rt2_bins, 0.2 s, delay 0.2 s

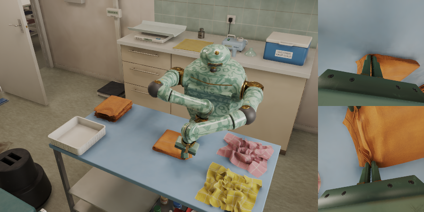R 453 17 22, 19 -19 -96, 0 -98 19, 6. L 604 22 20, -18 -22 -96, 9 -97 21, 5. Base. Camera 1623 435 1001, -75 -41 -52, -47 88 -2

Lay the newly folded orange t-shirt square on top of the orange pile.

0 128 127 136 135 128 129 246 128 127 137 135 128 126 255 128 128 128
